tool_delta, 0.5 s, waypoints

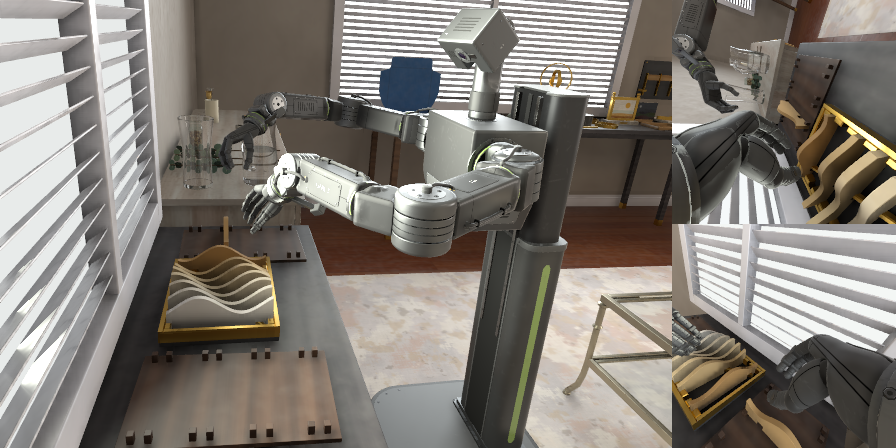R -224 338 1259, 10 87 -49, -86 -17 -48, 26, tips 13 20 104, 18 59 105, 3 59 105, -11 59 102, -23 60 92. L -151 410 1036, -56 83 -5, 12 2 -99, 26, tips 13 -20 105, 18 -59 105, 3 -59 105, -11 -59 102, -23 -60 92. Base. Camera 1331, 2 36 93, 100 -6 0

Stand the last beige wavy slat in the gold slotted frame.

R398500573497520540501t500499500i500500500m500501500r500500500l500500500 L500500500500500500501t500501500i500500500m500500500r500500500l500500500 B500500500
